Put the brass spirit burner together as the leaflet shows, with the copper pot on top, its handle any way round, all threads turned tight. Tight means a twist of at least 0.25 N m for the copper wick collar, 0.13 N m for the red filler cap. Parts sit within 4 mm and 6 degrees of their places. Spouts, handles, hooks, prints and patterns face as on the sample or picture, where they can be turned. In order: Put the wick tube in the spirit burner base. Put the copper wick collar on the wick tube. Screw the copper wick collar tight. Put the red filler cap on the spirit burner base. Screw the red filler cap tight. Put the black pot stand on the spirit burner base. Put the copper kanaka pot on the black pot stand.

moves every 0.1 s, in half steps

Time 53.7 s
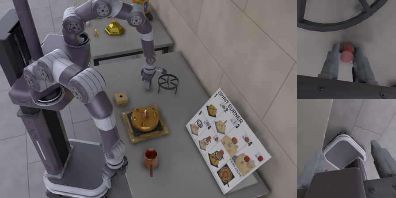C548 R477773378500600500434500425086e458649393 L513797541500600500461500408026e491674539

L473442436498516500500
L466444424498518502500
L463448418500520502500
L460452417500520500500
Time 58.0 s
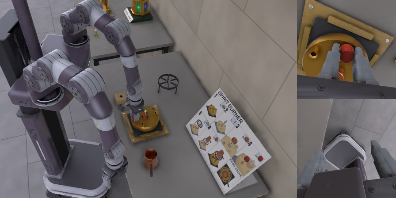C548 R476773378500600500434500425086e458649393 L494784469501600500458500591026e474663486

L498504502500614502500
L498504502500612500500
L498504502500614500500
L500504502500614500500
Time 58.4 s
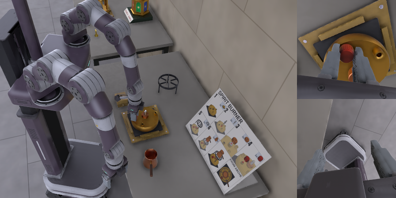C548 R476773378500600500434500425086e458649393 L494784470500600500538500593026e474663486

L498504502500614500500
L498504502500614500500
L498504502500614500500
L498504502500614500500
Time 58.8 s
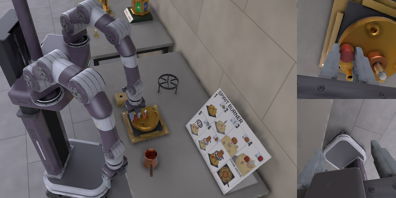C548 R476773378500600500434500425086e458649393 L494785470500600500594500535026e475663486

L498504502500614500500
L498504502500614500500
L498504502500614500500
L498504502500614500500
